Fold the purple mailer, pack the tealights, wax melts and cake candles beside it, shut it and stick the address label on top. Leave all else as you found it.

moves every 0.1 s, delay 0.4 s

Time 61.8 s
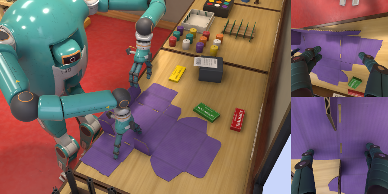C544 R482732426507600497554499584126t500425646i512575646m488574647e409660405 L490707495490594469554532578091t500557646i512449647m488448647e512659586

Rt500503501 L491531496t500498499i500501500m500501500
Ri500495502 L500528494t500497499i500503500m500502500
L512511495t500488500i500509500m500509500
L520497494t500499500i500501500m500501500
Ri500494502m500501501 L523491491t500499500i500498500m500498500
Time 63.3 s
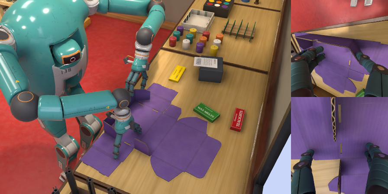C544 R482732427507600497554498584126t500424645i512574646m488574646e409660405 L488714481483590461551542575083t500552645i512452647m488452647e513667577

Rt500504502 L480506488t500495501
Ri500493503 L479507494
Rm500499501 L480507498
L481508502
L485507504
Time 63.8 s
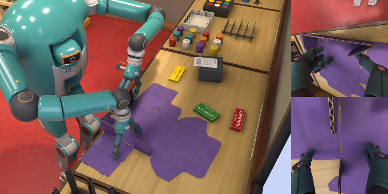C544 R482732426507600498554498584126t500425645i512575646m488574646e409660405 L479715472483591461552542575080t500549645i512452647m488452647e512670565

L492504503
Rm500498500 L500501500t500500499
Ri500492502 L511497497
L520494496t500501500
L525492499
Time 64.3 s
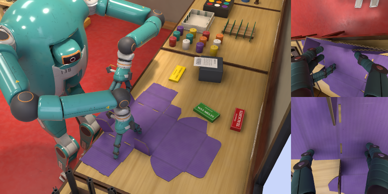C544 R482732426507600497554499584126t500425645i512575646m488574647e409660405 L470718472483591461552542575078t500547646i512452647m488452647e511673563

Ri500492503 L526493504e504489512
L525495510t500501500
L522497514
Ri500492504m500499501 L518498517
L514500518
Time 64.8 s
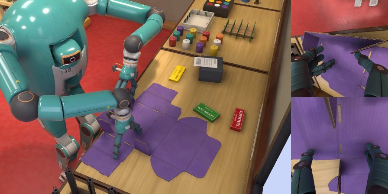C544 R482732427507600497554499584126t500425645i512574646m488574646e409660405 L479715472483590461552542575079t500548646i512452647m488452647e512670566

L509502519
L505502516
L503502509
Ri500492503
hold
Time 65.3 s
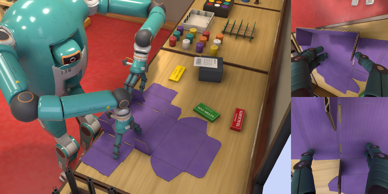C544 R482732427507600497554498584126t500425645i512574647m488574647e409660404 L488714481483590461551542575079t500549645i512452647m488452647e513667578

hold
Rt500505502 L488506511t500494497i500507496m500507496
L475511521t500489491i500512489m500512489
L471511520t500489489i500513487m500513486
L473509512t500488487i500511488m500511488
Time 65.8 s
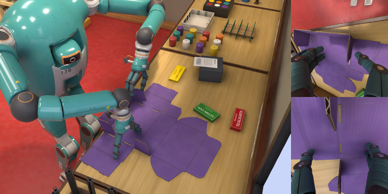C544 R482732427507600498554498584126t500425645i512574647m488574647e409660404 L489714484483590461552542575079t500549645i512452647m488452647e512667580

L478506497t500491496i500501501m500501501
Ri500491503 L483503484t500503502i500501496m500501497
L494497480t500500499i500502497m500502497
L505493481t500503497i500503495m500503495
L513492485t500497495
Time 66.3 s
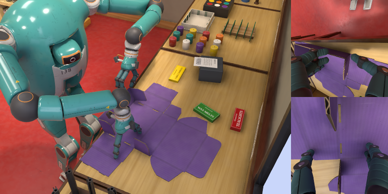C544 R482732427507600497554498584126t500425646i512574647m488574647e409661404 L475719491483590461551542575047t500533632i512468633m488468633e511670584

L515494489t500496498i500502499m500502499
L506499499t500491497i500506498m500506498
Rm500500499 L496503509t500490497i500508498m500508498
L498505520t500501500i500499501m500498501
L507505526m500496502
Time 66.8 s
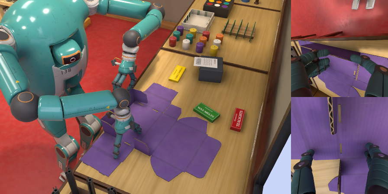C544 R482732427507600497554498584126t500425646i512574647m488574647e409660404 L477716482483591461551542575045t500532630i512470630m488470630e512670575

L519503522501500500500
Rm500500501 L529503512502500500500
L536503499504500499500m500499500
L539503489504500499500i500499500
L541503485504500498500e504495483
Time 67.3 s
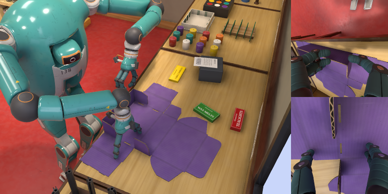C544 R482732427507600497554499584126t500425646i512574647m488574646e409660404 L479717492483591461552542575042t500530630i512471631m488471631e511668586

L542504485504500498500
L541504486504499498500
L538507487504499499500
Ri500490503 L536509488504500499500
L535511490504500499500
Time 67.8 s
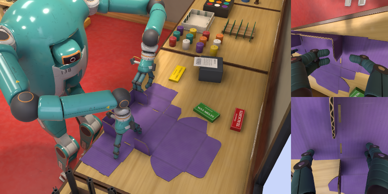C544 R482732427507600497554499584126t500425646i512574646m488574647e409660405 L500719487485593467553535577044t500531630i512470631m488470631e512666581

L533514491504500499500
L532516492504500500500
Rm500499500 L531517492505499500500
Ri500490504 L528516493504499500500
L518510496502500499500
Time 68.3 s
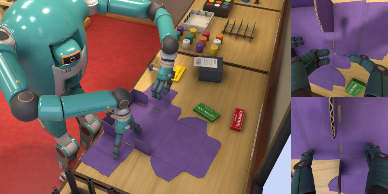C544 R482732427507600497554499584126t500425646i512574646m488574647e409660405 L520724481486596475553529580044t500531630i512470631m488470631e513667569

hold
hold
hold
hold
hold
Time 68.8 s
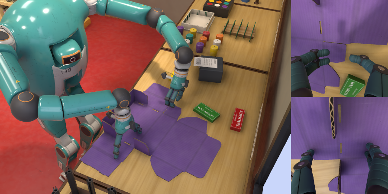C544 R482732427507600497554499584126t500425646i512574646m488574646e409660405 L531730478486597480553524581044t500531630i512470631m488470631e512669560

hold
Rt500504501 L501502499
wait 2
Ri500489504
hold
L501503500
L501509499
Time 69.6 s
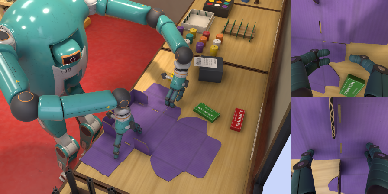C544 R482732427507600498554498584126t500425645i512574646m488574646e409660405 L531730478487597480553524582044t500531630i512470631m488470631e512669560

Rt500505502 L501513499
L501513499
L500510496
L497506492
L494504490
L494504490
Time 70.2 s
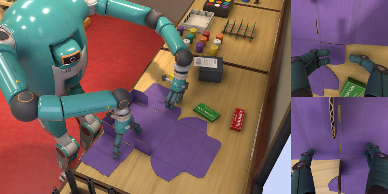C544 R482732427507600498554498584126t500425645i512574646m488574646e409660405 L531735478487597480553524582044t500531630i512470631m488470631e511671559

Rt500504502 L496503492
L498502495
L498499496498500502500
L498494496496500503500t500497501
Ri500490504 L498491495494500504500t500496500
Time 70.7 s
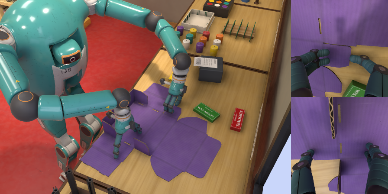C544 R482732427507600497554498584126t500425645i512574647m488574647e409660405 L529735475488597480552523582046t500533629i512470631m488470631e511672556

L498489495493500504500t500494499e502497508
Rm500501500 L497490495494500504500t500493498
Lt500492498
Lt500491497
Lt500491497
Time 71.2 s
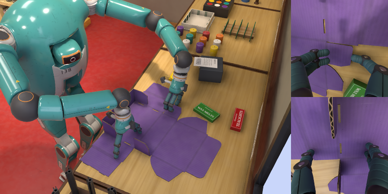C544 R482732427507600498554498584126t500425646i512574647m488574647e409660405 L529732474483595474551531581048t500536631i512470631m488470631e511671559

Rm500499500 Lt500490497
Ri500491503 Lt500490497
L497500494t500490497
Lt500490497
Lt500490498
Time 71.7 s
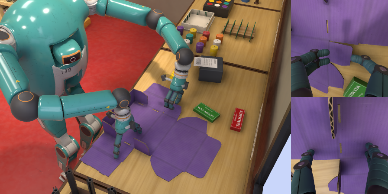C544 R482732427507600498554498584126t500425646i512573647m488575647e409660405 L529731474482594472550533580047t500534630i512470631m488470631e512671560

L496496493496501502500
L495492492493501504500
Ri500492502 L494490491492501505500t500491498
Ri500493502 L493490490492500505500
L492491489492500506500t500492499
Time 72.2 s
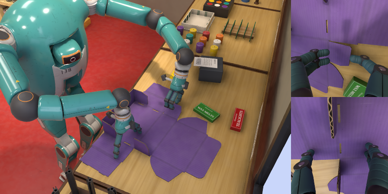C544 R482732427507600498554498584126t500425646i512573647m488574647e408660404 L529730474481594471550535579044t500532629i512470631m488470631e512671560

L492492489492501506500t500494501
Ri500494502 L492494489493501505500t500498503
L492496489t500501504
L490498484500500501500t500504505
L487500479502500499500t500506506
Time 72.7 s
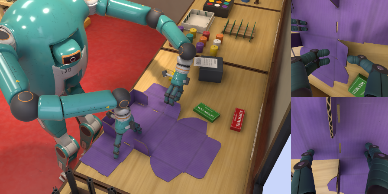C544 R482732427507600498554498584126t500425646i512573647m488574646e408660405 L527723471474587459547549574036t500523625i512470631m488470631e512672563

Ri500494503 L485504476504500497500t500509507
L485510475507500496500t500511508
Ri500494503 L487508475508500495500t500509505
L487507477509500494500t500506502
Ri500494502 L488512479509500494500
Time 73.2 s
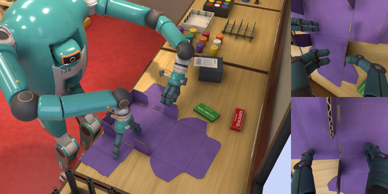C544 R482732427507600497554498584126t500426646i512573646m488574646e409660405 L522721463474588459547548574038t500525629i512470631m488470631e511671557

L489516480510500494500t500502499e490494467
Rt500503501i500495502 L492519484509500495500t500500498
L494520487508500495500t500498498
L496519492506499496500t500497498
L498515495504500497500t500497498
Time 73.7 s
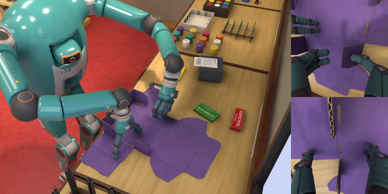C544 R482732427507600497554499584126t500426646i512573647m488574646e409660405 L514727452484596475552530580048t500535633i512470631m488470631e507669539

L501503500501500500500
L503491504497500503500t500498500
L507482509493500505500
Ri500495502 L510479514491500505500
L511483518491500506500t500499500
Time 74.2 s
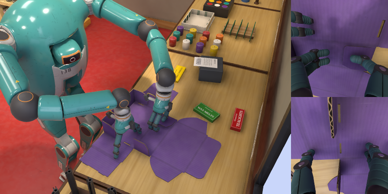C544 R482732426507600497554499584126t500426646i512574647m488574646e409660405 L512733449490598485553518583045t500533629i512470631m488470631e503669530

L513487519491500506500
L513493519493500505500
L512497519495500503500t500501500
L512501518
L512504517e503498515
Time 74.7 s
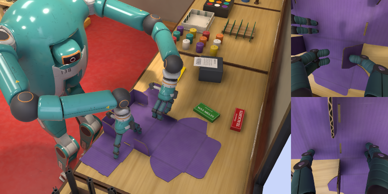C544 R482732426507600497554499584126t500426646i512574647m488574646e409660404 L517723456481593470550536579043t500531629i512470631m488470631e509669546

Ri500496502 L507505511
hold
hold
hold
L495494514502501500500
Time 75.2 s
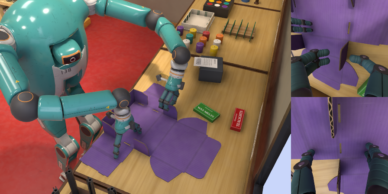C544 R482732426507600497554499584126t500426646i512574647m488574646e409660405 L523723465479591466549541577044t500531629i512470631m488470631e511669556

L488487529504501498500
Ri500496501 L487485535505500497500
L487488535505500498500
L489493537504501499500
L491497538504501499500
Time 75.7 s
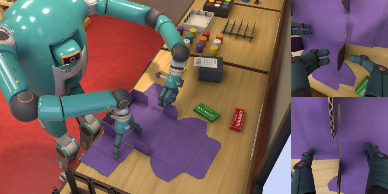C544 R482732426507600497554499584126t500426646i512574647m488574646e409660405 L520720471480593468550538578044t500531629i512470631m488470631e513668562

L493503540504500499500
L495507541503500499500
L497511543503500499500e493491538
L498512541503500499500
L498515535502501499500
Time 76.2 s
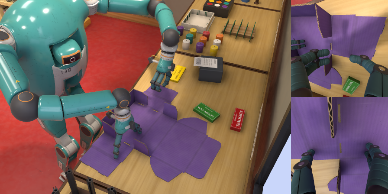C544 R482732426507600497554499584126t500426646i512574646m488574646e409660405 L515717492484596476552529580044t500531629i512470631m488470631e513663581

Ri500496502 L499517527502501499500
L500521515
L501522505
L501515501
hold
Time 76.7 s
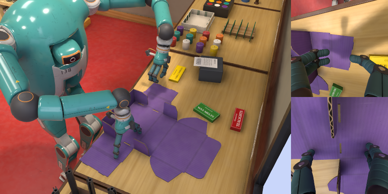C544 R482732426507600497554499584126t500426646i512574646m488574646e409660405 L513724513486597479553525581044t500532629i512470631m488470631e509660598

hold
hold
Rm500500501 L501506500
L501512500500499500500
L501514500
L500513500
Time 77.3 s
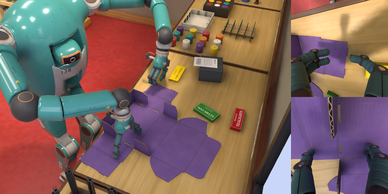C544 R482732426507600497554499584126t500426646i512574647m488574646e409660405 L513730515486597480553524581044t500532629i512470631m488470631e508662599

L498509497
L497504494
L495503491t500499501
Rm500500499 L495503491
Rt500504501 L496502493
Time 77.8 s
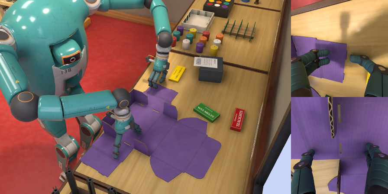C544 R482732426507600497554499584126t500426646i512574647m488574647e409660405 L513735515487597480552524582044t500531629i512470631m488470631e508665599

Rt500504502m500500499 L497501495498500501500t500497501
L497496495496500503500t500495501
Rt500504502 L497492495495500504500
L498489495494500504500t500492499
L497487494493500504500t500490498
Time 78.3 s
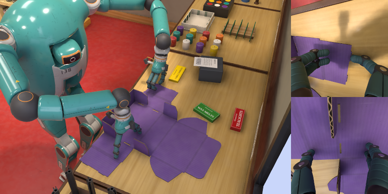C544 R482732427507600497554499584126t500426646i512574647m488574647e409660404 L512735512488597481552523582048t500535629i512470631m488470631e508666597

Rt500503501 L496487493492501505500t500489497
Ri500497502 L495487491491501506500t500488497
L495487490491500505500t500486496
Rt500503501 L495488489492500505500t500486496
Rt500502501 L495493490t500486496
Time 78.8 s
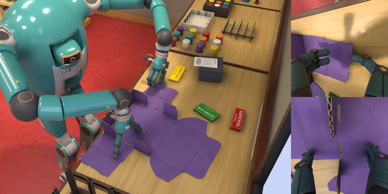C544 R482732426507600497554499584126t500426646i512574647m488574646e409660404 L511730512482594472550533580050t500537632i512470631m488470631e507664601

L496499491497501502500t500487497
Ri500498500 Lt500489499
Ri500499500
Rt500502500 L497504493t500496503
Lt500500505
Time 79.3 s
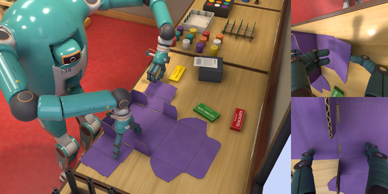C544 R482732426507600497554498584126t500426646i512573648m488574646e408660404 L510724510476590463548544576043t500530627i512470631m488470631e506662604

Rt500501500i500499500 Lt500503506
Ri500499500 Lt500505507
Lt500506508
Rt500502501i500500501 Lt500506509
Lt500505509
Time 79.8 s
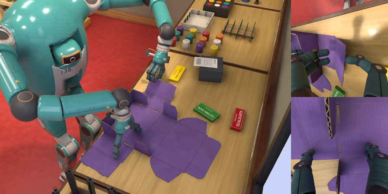C544 R482732426507600497554498584126t500426645i512573647m488574646e408660404 L510723510476589462548545576035t500522623i512470631m488470631e506662604

Rt500503502 Lt500503507
hold
Lt500494502
Rt500503501i500501500 L500503498t500490499
L504503505497501502500t500487498
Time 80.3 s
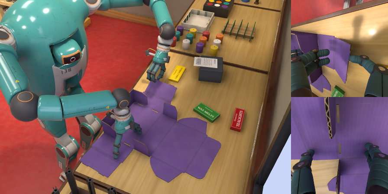C544 R482732426507600498554498584126t500425646i512573647m488574646e408660404 L510724510476590463548544576048t500536632i512470631m488470631e506662604

Rt500502500 L507509509501501499500t500486496
Rt500501500 L508519510508500495500t500490496e502499495
L506524506512500492500t500499497
L502523501513500492500t500503498
Rt500500501i500499500 L497517495509500495500t500504499
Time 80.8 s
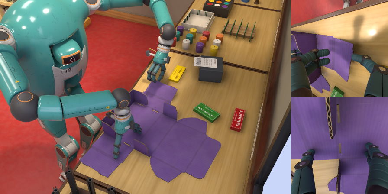C544 R482732426507600497554499584126t500426646i512574647m488574646e409660404 L511725512476589462548545575045t500532634i512470631m488470631e505663605

Rt500501500 L494508489504500498500
Rt500501500 L494499488499500501500t500502500
Rt500501500 L495493490494500504500
L496487492490500506500
L495482491488500507500
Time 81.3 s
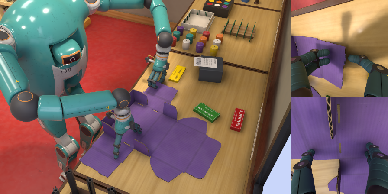C544 R482732426507600497554499584126t500426646i512574647m488574646e409660405 L512735513486597479552525582043t500530630i512470631m488470631e508665597

L493479488489500507500
L491476485490500507500
L490475482492500505500
L489475480495500503500t500499500
L489477479t500498499
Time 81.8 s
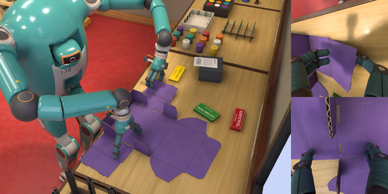C544 R482732426507600497554499584126t500426646i512574646m488574646e409660405 L508728507478591466549541577045t500532630i512470631m488470631e507665600

Rt500502501 L490481481
L492484482501500500500
L493485481t500498500
L493487480
Ri500499501 L492488480e507495481
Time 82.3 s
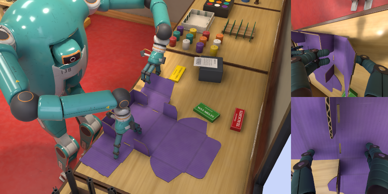C544 R482732426507600497554499584126t500426646i512574646m488574646e409660405 L502715497472586457546551572045t500532629i512470631m488470631e509663596

L491490480e506496480
Rm500500501 L490492479500500499500
L490494478
L490497478
Ri500498501m500499500 L491500477
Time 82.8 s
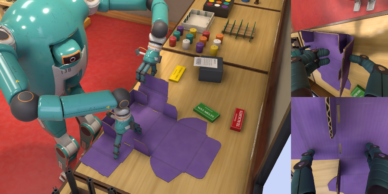C544 R482732426507600497554499584126t500426646i512574646m488574646e409660404 L497707487472586458546550573044t500531629i512470631m488470631e512662586

L491504477
L492508479
L492512481501500500500
L495517486
L499521494502500499500t500500501
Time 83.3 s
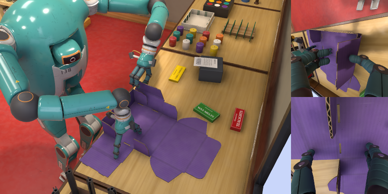C544 R482732426507600497554499584126t500426646i512574647m488574647e409660405 L491705475473587458547550573043t500530629i512470631m488470631e514664573

L502519500
hold
L502507501500500500500t500503502
Lt500504502
hold
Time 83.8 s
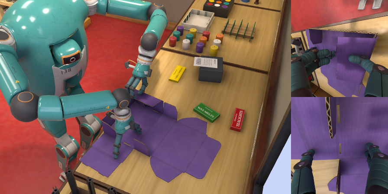C544 R482732426507600497554499584126t500426646i512574647m488574646e409660405 L488712469474588460547547574041t500528629i512470631m488470631e513667566

Lt500504501
hold
Lt500503500
Lt500503500
hold
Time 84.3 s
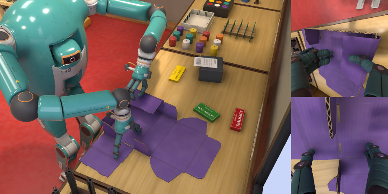C544 R482732426507600497554499584126t500426646i512574647m488574646e409660405 L488713469475589461548546575043t500530630i512470631m488470631e513667566

L502506500
Rt500501500 L502508501t500501500
Ri500497500 L502508501
hold
hold
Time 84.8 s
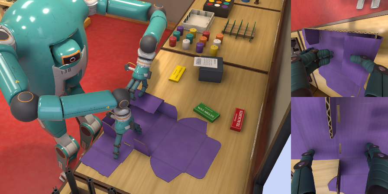C544 R482732426507600497554499584126t500426646i512574647m488574646e409660405 L488713469475589461548546575045t500532630i512470631m488470631e513668566

Rt500502501 Lt500502502
Ri500497502 L502505501
Rt500503501 L502494502
Rt500503502m500499501 L503483504498500502500
L506480510497500502500
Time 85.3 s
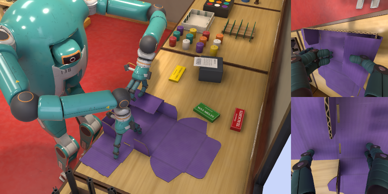C544 R482732426507600497554499584126t500425645i512574645m488574646e409660405 L488714469476589461548546575044t500531629i512470631m488470631e513668566

Rt500503502i500497502 L510485518
L512492524500500500500e500489525
Rt500503501i500497502m500499500 L513496525502500500500
L515499525504500498500t500499500
L516501523506500497500
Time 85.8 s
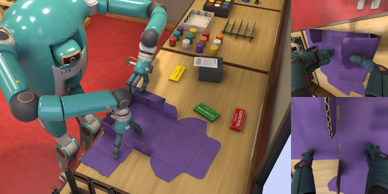C544 R482732426507600497554499584126t500426646i512574646m488574647e409660405 L490706474474588459547548574046t500533630i512470631m488470631e514664571

Rt500502500 L519496520507500496500t500499499
Rt500501500m500499500 L521490516508500496500t500499499
L523485513509500495500
L521485512509500495500
L514491507
